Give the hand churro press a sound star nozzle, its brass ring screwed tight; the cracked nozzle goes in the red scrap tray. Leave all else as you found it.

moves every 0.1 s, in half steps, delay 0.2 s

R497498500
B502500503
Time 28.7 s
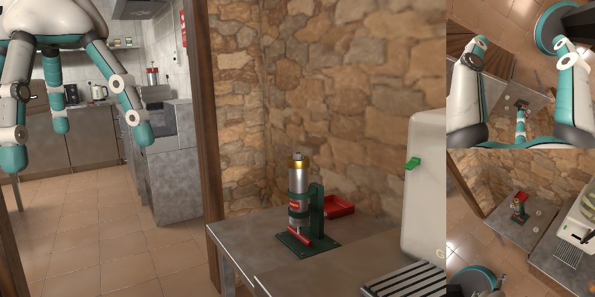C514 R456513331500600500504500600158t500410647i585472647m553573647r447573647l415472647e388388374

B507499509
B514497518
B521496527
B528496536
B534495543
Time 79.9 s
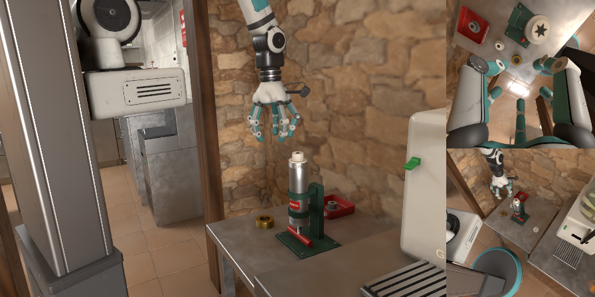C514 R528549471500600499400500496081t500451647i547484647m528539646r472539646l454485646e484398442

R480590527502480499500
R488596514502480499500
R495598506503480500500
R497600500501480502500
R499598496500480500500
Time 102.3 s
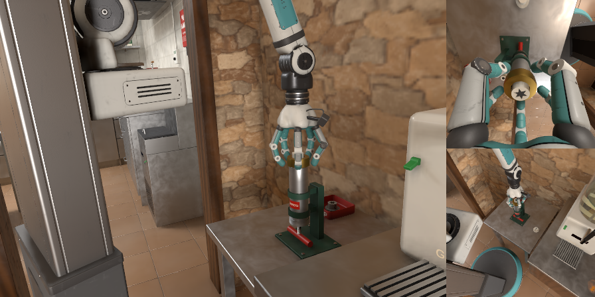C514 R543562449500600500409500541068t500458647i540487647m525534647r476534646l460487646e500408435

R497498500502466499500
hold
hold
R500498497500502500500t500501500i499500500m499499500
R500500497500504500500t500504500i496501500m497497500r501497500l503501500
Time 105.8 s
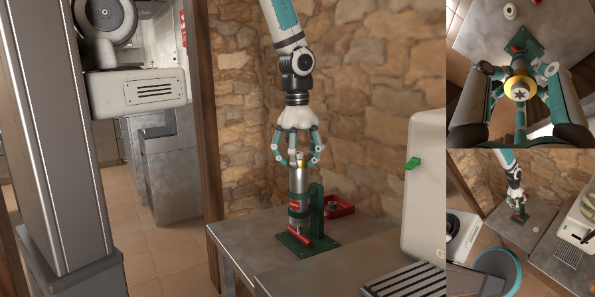C514 R543563449500600500509500400053t500465646i533489646m520528647r479528646l467489646e501408435

R497498500500604500500
R497498500500604500500
R499498498500576500500
R499498498500534500500
hold
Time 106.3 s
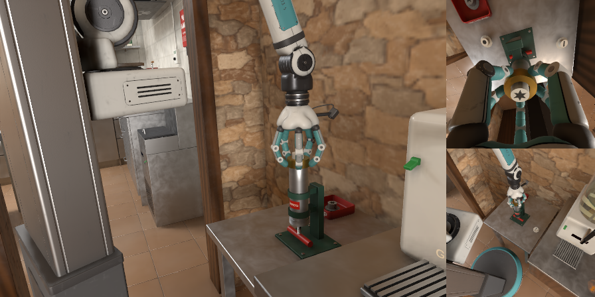C514 R543563449500600500421500438053t500465646i533489646m520528646r479528646l467489646e501408435

hold
R497498500500496500500t500507497i490503496m493491496r506491496l511504496
R497498500500494500500t500502499i497501499m498497499r502497499l503501499
R497498500500494500500t500499500i500499500m501500500r500501500l499500500
R497498500500486500500i501500500m500501500
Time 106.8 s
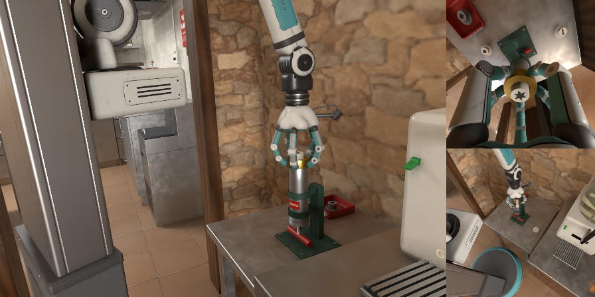C514 R543563449500600500414500450053t500465646i533490646m520528646r479528646l467489646e501408435

R499498498500450500500m500501500r499501500l499500500
R499498498500414500500t500499500i501500500m500501500l499500500
R499498498500400500500t500497500i503499500m502502500r498503500l497499500
R497498500500396500500t500494500i506497500m504504500r497504500l495499500
R497498500500394500500l496499500
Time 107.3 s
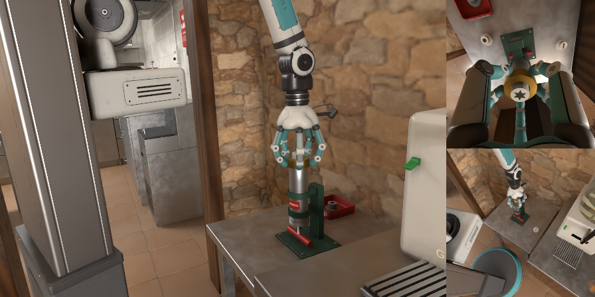C514 R543563449500600500438500421057t500463646i535489647m520530647r478530646l464488647e501408435

R499498498500396500500t500497500r499502500
R499498498501396502500i501500500
R499498498501396502500
R499500498500396500500
R499500498500396500500
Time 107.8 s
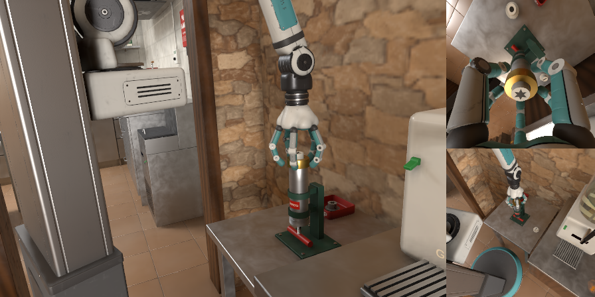C514 R543562449500600500533500406068t500457647i540487647m524534647r475534646l460487647e500408435

R499498498500396500500
R499498498502396499500
R499498498500396500500
R499498498500396500500
R499498498500396500500
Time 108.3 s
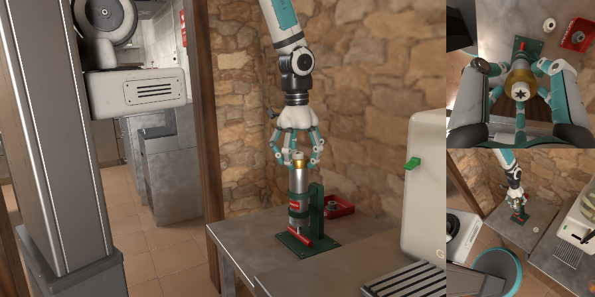C514 R543563449500600500597500477068t500457647i540487647m524534647r475534646l460487647e500408435

R499498498500396500500
R499498498500396500500
R499500498500404500500
R499500498500440500500
hold
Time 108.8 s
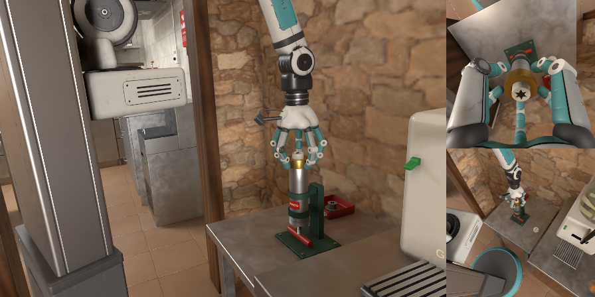C514 R543562449500600500572500570068t500457647i540487647m524534647r475534646l460487647e500408435

R499498498500498500500
hold
Rt500502500i498501500m499498500l502501500
R499498498500502500500t500505500i494502500m497495500r503497501l505502500
R499498498500506500500t500508500i491503500m495492500r505494501l508503500
R499498498500508500500t500507500i495502500m497495500r506492500l505501500
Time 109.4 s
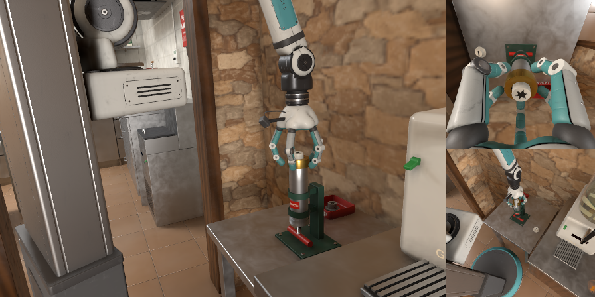C514 R543563449500600500551500586066t500458647i540487647m524533647r476534646l461487647e501408435

R499498498500506500500t500505500i494502500m496495500r503495500l505501500
R499498498500506500500t500501500i497501499m498497499r501498499l502501500
R499498498500514500500t500509496i485505494m490487494r508488494l514505495
R499500498500548500500t500518492i474509487m483478487r516478487l525508488
R499500498500582500500t500524488i467511481m479472481r520472482l533510482
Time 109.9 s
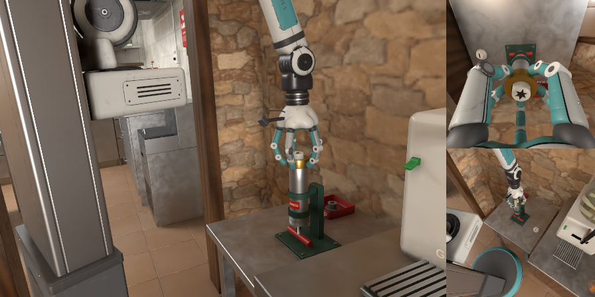C514 R543562449500600500557500582056t500464647i534489647m522529648r479529647l466489647e500408435

R499498498500598500500t500523489
R499496498500602500500l531509483
R499496498500602500500
R499496498500602500500
R499496498500602500500
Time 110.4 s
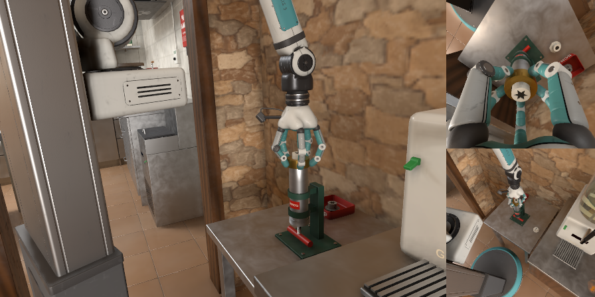C514 R543563449500600500599500515052t500466646i533490646m520528646r480528646l468490646e501409435

R499496498500602500500
R499496498499602498500
R499496498499600498500
R499496498500592500500
R498496497500578500500
